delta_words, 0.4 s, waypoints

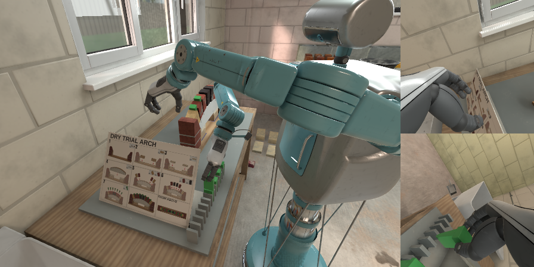R 23 483 542, -29 95 9, -33 -1 -94, 25, tips 15 27 124, 21 66 125, 4 66 125. L -109 251 592, 5 92 40, 99 1 -14, 50, tips 15 -15 124, 21 -79 125, 4 -79 125. Base. Camera 709, -1 50 86, 100 2 0

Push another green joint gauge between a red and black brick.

R up 91 away 6 tipaway 0 close 15t501519495i499487496m501494498 L right 0t500500500i500500500m500501500 B500500500
